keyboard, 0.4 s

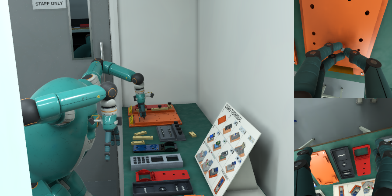R -157 549 1334, 0 100 1, 12 -1 99, 126, tips 0 -75 146, 12 74 147, -12 74 147. L -47 668 2156, 10 99 11, 14 10 -98, 0, tips 0 9 145, 12 -9 147, -12 -2 144. Base. Camera 720, -1 25 97, 100 4 0

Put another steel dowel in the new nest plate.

L> d5 r19 s8 e1 z11 thumb 0 7 0 index 0 -7 -1 middle 0 -10 1
